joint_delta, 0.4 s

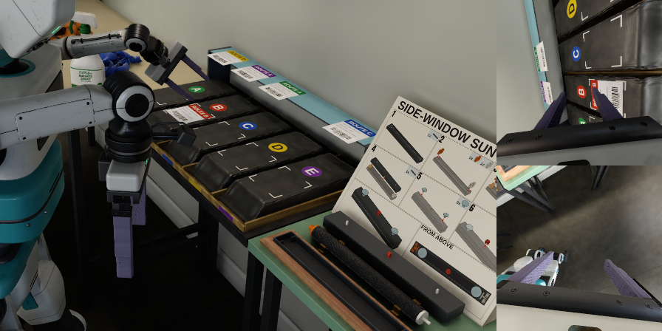R joints -11 123 30 108 -54 93 -149, 366 -352 1151, 0 0 -100, 0 -100 0, 128. L joints 128 116 -117 124 50 -70 -42, 411 589 1029, 63 38 -68, -54 -43 -73, 66. Torso joints 385. Base. Camera 509 -1173 1780, 4 87 -50, 100 0 7

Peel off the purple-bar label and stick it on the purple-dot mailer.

L488377422315447707571500
